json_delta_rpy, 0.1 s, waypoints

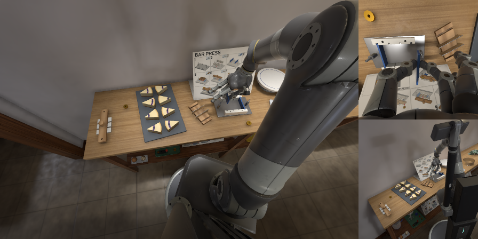R 547 72 143, -5 11 -99, -36 92 12, 1, tips 0 -13 175, 30 95 176, 0 11 177, -30 105 172. Base. Camera 0 178 754, 44 16 -88, 34 -94 0

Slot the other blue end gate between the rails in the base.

{"arm": {"position": {"x": -5.0, "y": -15.6, "z": -29.1}, "rotation": {"roll": 0.0, "pitch": 0.0, "yaw": 4.0}, "grip": 0.00, "thumb": {"thumb_x": 0.0, "thumb_y": 6.4, "thumb_z": -2.5}, "index": {"index_x": 0.0, "index_y": -0.4, "index_z": 0.2}, "middle": {"middle_x": 0.0, "middle_y": -9.9, "middle_z": -4.3}, "ring": {"ring_x": 0.0, "ring_y": 1.8, "ring_z": -1.0}}}
